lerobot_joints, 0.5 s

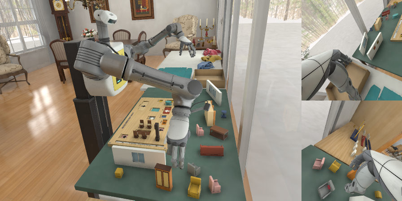R joints 99 81 -115 87 -101 84 -59, 567 -548 106, -1 1 -100, -12 -99 -1, 54, tips 13 16 134, 26 87 135, 7 86 136, -11 43 72. L joints -6 81 34 115 99 -83 -8, 473 540 236, 0 0 -100, -87 50 0, 104, tips 9 10 133, 25 -112 135, 7 -113 135, -11 -113 131. Torso joints 638. Base. Camera 645 -1125 596, -26 87 -41, 96 25 -8
{"right_j1.pos": 98.5, "right_j2.pos": 81.0, "right_j3.pos": -115.4, "right_j4.pos": 86.9, "right_j5.pos": -101.2, "right_j6.pos": 84.3, "right_j7.pos": -59.4, "right_grip.pos": 53, "right_thumb_x.pos": 12.8, "right_thumb_y.pos": 15.7, "right_thumb_z.pos": 134.5, "right_index_x.pos": 25.6, "right_index_y.pos": 86.6, "right_index_z.pos": 135.4, "right_middle_x.pos": 6.8, "right_middle_y.pos": 86.2, "right_middle_z.pos": 135.6, "right_ring_x.pos": -10.8, "right_ring_y.pos": 43.4, "right_ring_z.pos": 71.6, "left_j1.pos": -5.5, "left_j2.pos": 81.0, "left_j3.pos": 33.8, "left_j4.pos": 114.8, "left_j5.pos": 98.9, "left_j6.pos": -82.7, "left_j7.pos": -7.8, "left_grip.pos": 100, "left_thumb_x.pos": 8.8, "left_thumb_y.pos": 10.0, "left_thumb_z.pos": 133.1, "left_index_x.pos": 24.9, "left_index_y.pos": -112.4, "left_index_z.pos": 134.9, "left_middle_x.pos": 6.5, "left_middle_y.pos": -112.6, "left_middle_z.pos": 135.3, "left_ring_x.pos": -11.3, "left_ring_y.pos": -113.2, "left_ring_z.pos": 131.3, "t1.pos": 638.4, "forward.pos": 0.0, "left.pos": 0.0, "turn_left.pos": 0.0}

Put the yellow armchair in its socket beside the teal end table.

{"right_j1.pos": 91.6, "right_j2.pos": 75.0, "right_j3.pos": -114.1, "right_j4.pos": 69.8, "right_j5.pos": -99.8, "right_j6.pos": 78.0, "right_j7.pos": -66.9, "right_grip.pos": 53, "right_thumb_x.pos": 12.4, "right_thumb_y.pos": 14.9, "right_thumb_z.pos": 134.5, "right_index_x.pos": 25.6, "right_index_y.pos": 87.1, "right_index_z.pos": 135.4, "right_middle_x.pos": 6.8, "right_middle_y.pos": 86.5, "right_middle_z.pos": 135.7, "right_ring_x.pos": -10.8, "right_ring_y.pos": 43.4, "right_ring_z.pos": 71.7, "left_j1.pos": -5.6, "left_j2.pos": 81.0, "left_j3.pos": 34.0, "left_j4.pos": 114.8, "left_j5.pos": 98.9, "left_j6.pos": -82.8, "left_j7.pos": -7.8, "left_grip.pos": 100, "left_thumb_x.pos": 8.8, "left_thumb_y.pos": 9.9, "left_thumb_z.pos": 133.1, "left_index_x.pos": 24.9, "left_index_y.pos": -112.5, "left_index_z.pos": 134.8, "left_middle_x.pos": 6.5, "left_middle_y.pos": -112.5, "left_middle_z.pos": 135.3, "left_ring_x.pos": -11.3, "left_ring_y.pos": -113.2, "left_ring_z.pos": 131.3, "t1.pos": 638.5, "forward.pos": 0.1, "left.pos": 0.1, "turn_left.pos": 0.0}
